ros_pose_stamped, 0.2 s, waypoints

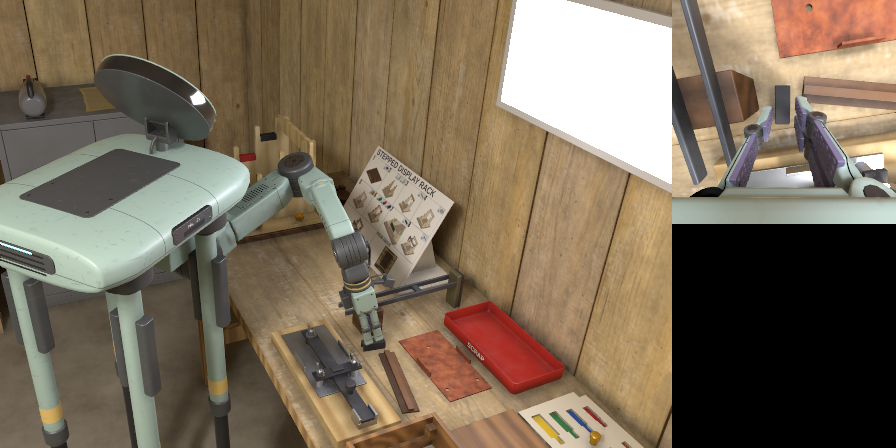R 342 -424 54, 17 -20 -97, -75 -66 1, 28. Base. Camera -869 -853 1051, 80 35 -48, 42 -91 4
pose: {position: {x: 0.3417, y: -0.4239, z: 0.0542}, orientation: {x: 0.903, y: -0.409, z: 0.118, w: 0.056}}
gripper: {position: 0.0275}
base: {forward: 0.0000, left: 0.0000, turn_left: 0.000}

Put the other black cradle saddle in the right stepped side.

pose: {position: {x: 0.3475, y: -0.4292, z: 0.0254}, orientation: {x: 0.901, y: -0.412, z: 0.119, w: 0.059}}
base: {forward: -0.0001, left: -0.0004, turn_left: 0.000}
